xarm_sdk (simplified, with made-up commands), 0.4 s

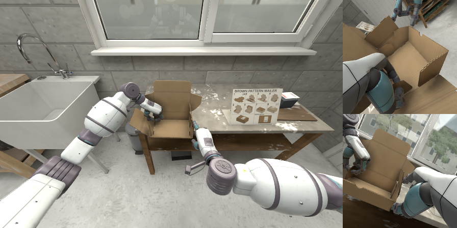R 594 -124 844, 57 10 -81, 82 -9 56, 32, tips 27 46 154, 30 142 148, 8 54 93. L 763 103 804, 11 0 -99, 1 100 0, 0, tips 25 -44 133, 28 -63 134, 9 -57 77. Base. Head 0 43. Camera 227 0 1360, 73 0 -68, 0 -100 0
right.set_servo_cartesian([593.6, -124.2, 844.3, 145.2, -8.0, 88.9])
right.set_gripper_position(230)
right.move_thumb(27.4, 45.7, 153.5)
right.move_index(30.1, 142.1, 148.2)
right.move_middle(8.5, 54.3, 92.9)
left.set_servo_cartesian([763.2, 103.0, 803.8, 179.8, 6.0, 179.3])
left.set_gripper_position(0)
left.move_thumb(25.3, -44.4, 132.9)
left.move_index(28.2, -63.1, 133.9)
left.move_middle(8.6, -56.5, 77.2)
base.move(0.0, 0.0, 0.0)
head.move(0.0, 43.0)

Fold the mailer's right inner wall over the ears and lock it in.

right.set_servo_cartesian([631.2, -105.8, 839.9, 154.2, -6.3, 92.4])
right.set_gripper_position(213)
right.move_thumb(25.3, 47.5, 152.0)
right.move_index(35.2, 137.6, 150.1)
right.move_middle(8.5, 54.3, 93.0)
left.set_servo_cartesian([763.3, 104.2, 789.0, 179.9, 5.5, 179.3])
left.set_gripper_position(1)
left.move_thumb(27.3, -64.8, 122.6)
left.move_index(32.3, -46.1, 122.7)
left.move_middle(8.7, -55.9, 78.3)
